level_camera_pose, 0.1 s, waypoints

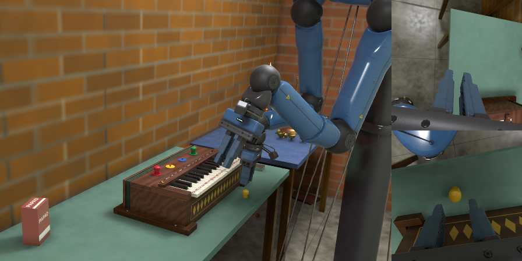R 216 604 1514, -11 99 6, -46 0 -89, 38. L 83 355 1004, -42 88 -21, -78 -23 58, 15. Base. Camera 677, 1 27 96, 100 -4 0
R554651628489599506454500411038 L521589501458588479422477558015 B500500500

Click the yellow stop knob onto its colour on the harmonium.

R554655629490599506455500411038 L521589501459589479422477558015 B499500500
